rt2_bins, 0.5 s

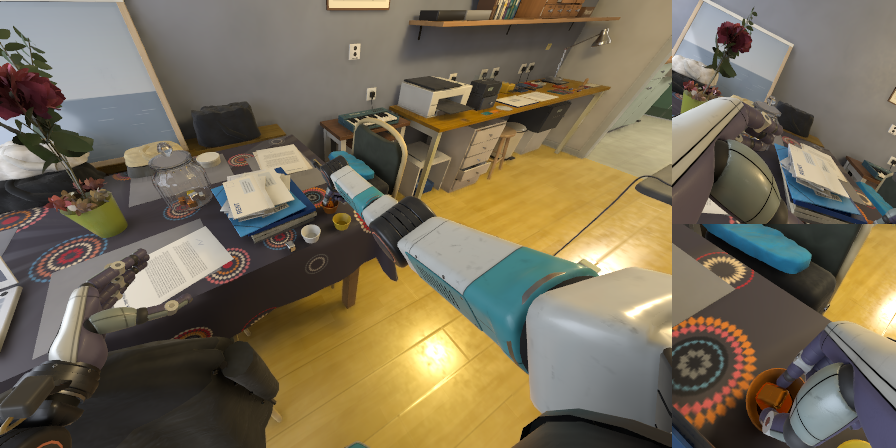R 752 -264 41, 26 35 -90, 42 -88 -23, 7, tips 16 27 122, 15 66 123, 7 32 72, -7 29 66, -17 31 58. L 418 159 252, 57 -76 -30, -82 -50 -28, 93, tips 15 10 122, 21 -103 119, 4 -105 123, -13 -106 119, -28 -102 98. Camera 121 -31 569, 67 -27 -69, -38 -93 0

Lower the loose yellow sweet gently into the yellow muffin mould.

0 128 128 131 128 128 128 219 127 123 128 128 132 128 128 130 132 127 129 132 128 128 133 128 128 128 128 128 128 0 128 128 128 128 128 128 128 128 128 128 128 128 128 128 128
